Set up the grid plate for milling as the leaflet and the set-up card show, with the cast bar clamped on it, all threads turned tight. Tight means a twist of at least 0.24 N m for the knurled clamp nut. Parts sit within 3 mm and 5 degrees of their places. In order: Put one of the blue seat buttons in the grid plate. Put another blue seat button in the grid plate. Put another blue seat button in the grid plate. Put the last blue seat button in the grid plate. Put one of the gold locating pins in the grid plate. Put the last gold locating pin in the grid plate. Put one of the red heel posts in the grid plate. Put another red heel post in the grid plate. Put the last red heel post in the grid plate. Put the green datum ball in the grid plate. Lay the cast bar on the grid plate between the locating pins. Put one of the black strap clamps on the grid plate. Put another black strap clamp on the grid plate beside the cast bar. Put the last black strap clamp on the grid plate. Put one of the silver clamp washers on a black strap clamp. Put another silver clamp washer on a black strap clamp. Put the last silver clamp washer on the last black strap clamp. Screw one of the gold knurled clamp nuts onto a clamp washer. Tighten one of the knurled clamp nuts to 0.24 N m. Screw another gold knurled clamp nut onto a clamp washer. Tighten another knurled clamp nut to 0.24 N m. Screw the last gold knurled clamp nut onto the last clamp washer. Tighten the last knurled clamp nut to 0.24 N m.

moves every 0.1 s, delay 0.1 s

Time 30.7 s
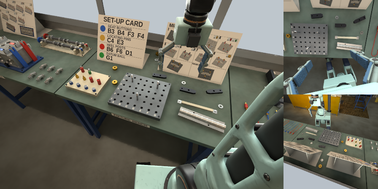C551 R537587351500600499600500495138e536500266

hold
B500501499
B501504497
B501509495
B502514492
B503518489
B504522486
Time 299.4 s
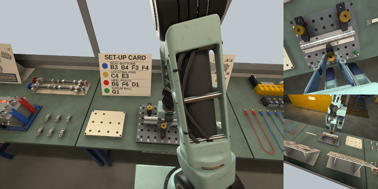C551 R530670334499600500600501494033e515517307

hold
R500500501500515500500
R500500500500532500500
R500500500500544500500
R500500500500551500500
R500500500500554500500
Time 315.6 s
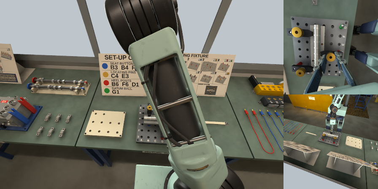C551 R530671334500600500508500400033e498524306

R500500499500552500500
R500500499500546500500
R500500499500538500510e487507498
R500500499500524500507
R500500499500509500500
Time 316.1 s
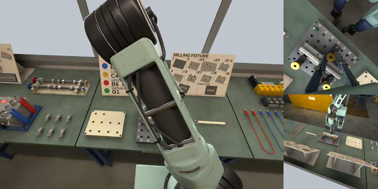C551 R530671333500600500431500427038e491528305

hold
R500500501500499500500
R500500501500488500500
R500500500500474500500
R501500500500461500500
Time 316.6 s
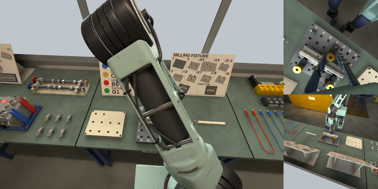C551 R530671334499600500438499422040e493527306

R501500500500452499500e512493501
R500500500500448500500
R499500500500447500500e515492502
R500500500500447500500
R500500500500448500500
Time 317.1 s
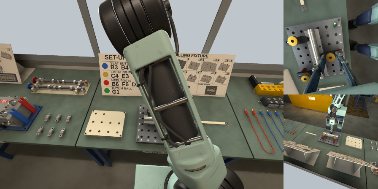C551 R530671334500600500524500403040e501523307

R501500500500447500500
R501499500500448500500e517494501
R500499500500448500500
R499500500500448500500
R500500500500448500500
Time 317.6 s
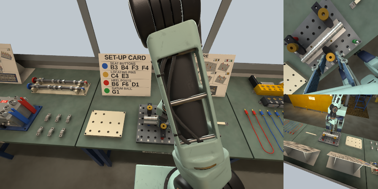C551 R531671333500600500594500467040e512519308

R500500501500447500500
R500500500500448500500
R500500500500448500500e515497502
R501500500500448500500
R500500500500448500500
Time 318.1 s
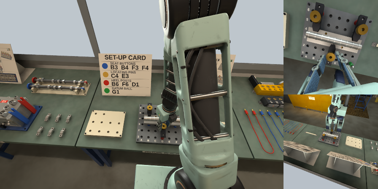C551 R530671334500600500579500561040e521517309

R500500500500448500500
R500500500500448500500
R500500500501448500500
R500500500501449500500
R500500500500448500500
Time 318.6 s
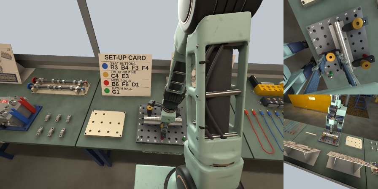C551 R531671333500600500493500600040e530516309

R500500500500448499500e507500500
R500500500500454499500
R499500500500462500500
R500500500500476500500
R500500500500491500500
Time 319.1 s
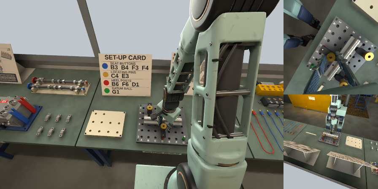C551 R530671334500600500421500562040e534516310

hold
R500500500
R500500500500500500488
hold
hold
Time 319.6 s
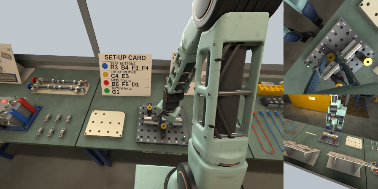C551 R530671334500600500419500559034e534516310

R500500500
hold
R500500500500501500492
hold
R500500500500512500500
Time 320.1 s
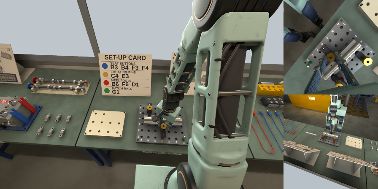C551 R530671334500600500420500560033e534516310

R500500500500526500500
R500500500500539501500
R500500500500548501500
R500500500500552500500e485500499
R500500500500551500500
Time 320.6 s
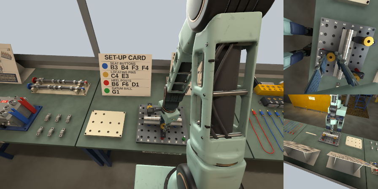C551 R530671334500600500481500598033e529516309

R500500500500552500500
R500500500500552500500
R500500500500552500500e484502499
R500500500500552500500
R500500500500553500500
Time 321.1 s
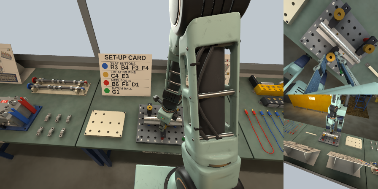C551 R530671334500600500571500570033e522517309

R501500500500552500500
R501500499500552500500e481504499
R500500499500553501500
R500500499500552501500
R500500499500552501500e479506498
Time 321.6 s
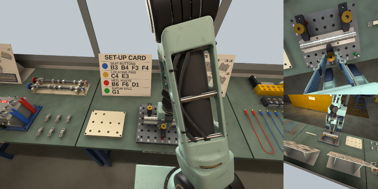C551 R530671334500600500598500479033e512519308

R500500499500552500500
R500500499500552500500
R500500499500553501500
R500500499500553501500
R500500499500552500500e481509497
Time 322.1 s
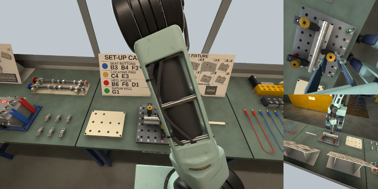C551 R530671334500600500537500407033e502523307

R500500499500553500500
R500500499500552500500
R500500499500552500500e483509498
R500500499500547500500
R500500499500538500510
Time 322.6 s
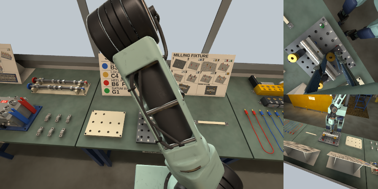C551 R531671334500600500445500416033e493527306

R500500499500523500507
R500500499500509500500
hold
R500500501500499500500
R500500501500488500500
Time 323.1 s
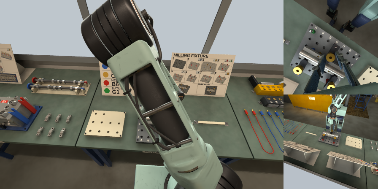C551 R530671333500600500429500430040e491528305

R500500500500474500500e504498501
R501500500500461500500
R500500500500452500500
R500500500500448500500
R500500500500448499500
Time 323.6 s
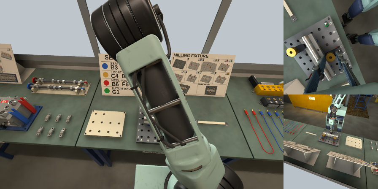C551 R530672334499600500494500400040e497525307

R500500500500447499500e515493501
R500500500500447500500
R501500500500447500500
R501500500500448500500e517494502
R500500500500448500500
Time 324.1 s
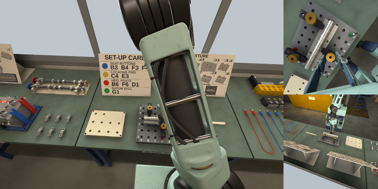C551 R530671333500600500580500440040e507521308

R499500500500447500500
R500500500500447500500
R500500500500447499500
R500499500500448499500
R500500500500448500500
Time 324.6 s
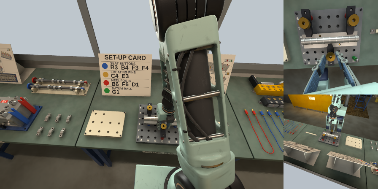C551 R530671333500600500594500534040e517518308

R500500500500447500500
R500500501500447500500
R500500500500448500500e510499501
R500500500500449500500
R500500500500448499500
